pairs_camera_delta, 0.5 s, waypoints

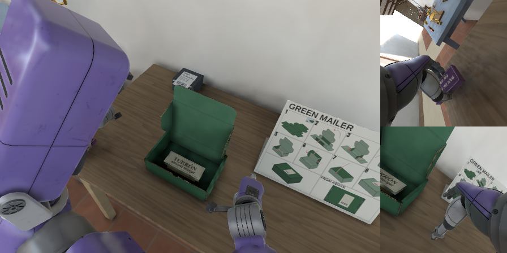R 157 217 706, 2 51 86, 45 -77 45, 96, tips 15 -12 123, 24 104 125, 6 106 125, -10 40 66. L -413 69 865, -26 82 50, 84 45 -31, 50, tips 15 -15 124, 23 -80 125, 6 -79 125, -10 -40 59. Base. Camera 788, 6 -63 -77

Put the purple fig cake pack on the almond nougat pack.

R: position x=+0 y=+0 z=+0 thumb thumb_x=+0 thumb_y=+0 thumb_z=+0 index index_x=+0 index_y=+2 index_z=-1 middle middle_x=+0 middle_y=+1 middle_z=+1 ring ring_x=+0 ring_y=+0 ring_z=+0 | L: position x=+84 y=-9 z=-57 rotation rx=-1.0 ry=+11.2 rz=+13.8 grip=-15 thumb thumb_x=+3 thumb_y=-38 thumb_z=-11 index index_x=-1 index_y=+19 index_z=-3 middle middle_x=-1 middle_y=+22 middle_z=-7 ring ring_x=+0 ring_y=-1 ring_z=-2 | base forward=+0 left=+0 turn_left=+0.0
